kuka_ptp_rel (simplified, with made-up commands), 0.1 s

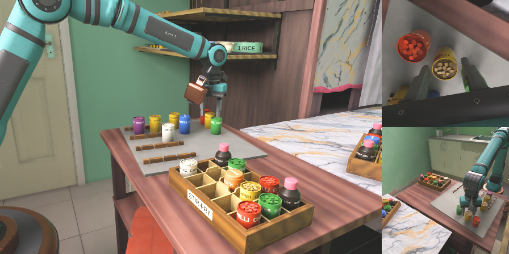R joints 0 25 85 0 70 143, 885 1 68, 0 0 -100, 60 -80 0, 54. Camera 332 -891 347, 44 84 -31, 89 -46 2

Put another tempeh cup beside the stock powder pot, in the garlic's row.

PTP_REL {A1 0.01, A2 0.12, A3 -0.13, A4 0.00, A5 0.05, A6 0.00}
GRIP(36.6)
